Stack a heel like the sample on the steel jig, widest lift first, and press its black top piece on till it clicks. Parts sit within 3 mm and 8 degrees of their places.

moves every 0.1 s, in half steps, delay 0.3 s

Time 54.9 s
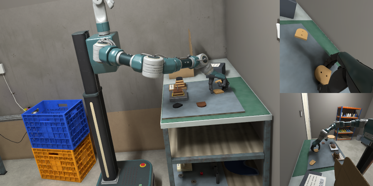C520 R591644614500600501598500519055t515511624i524581626m506581625r491540566l479540559e502580559

Rl501501498
Rr500500497l500501498
R500500503t501508500r500501497l500500498
R497492503500502497500l500500498
R489470503500502492500m500497500r500501498l500501498
R470446502500504483500i500496500r500501499
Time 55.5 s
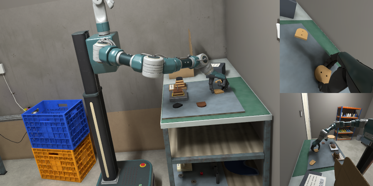C520 R591644614499600501598500519047t515515624i524577625m506577625r490540560l479541554e502580559

R438428501501508473500
R409426501502512466500
R393434502504514465500
R387444502504514473500e431500450
R385454503504514487500e443492461
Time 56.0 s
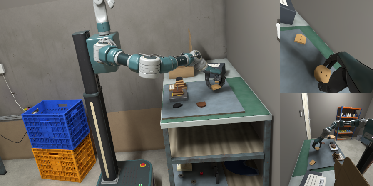C520 R585634614511599501598489515046t515516625i524577625m506577625r490542558l478542552e496578552

R385464503504514501500e454484470
R387474502503514517500
R395488501502514530500
R409508501501512537500
R432522501501510537500
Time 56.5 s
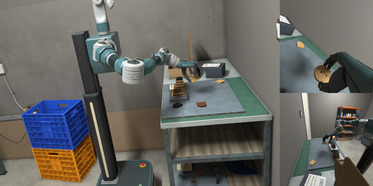C520 R556619614531595501595469501046t515516625i524577625m506577625r490542558l478542552e478577539

R462528502499508530500
R486524503499504521500
R496514504499502510500
hold
hold
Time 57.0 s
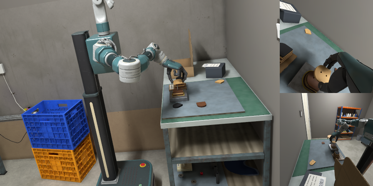C520 R534621613504600501599496491046t515516625i524577626m506577625r490542558l478542552e477575538

hold
R499500501
R499504499499500499500
R499508499
R497508500
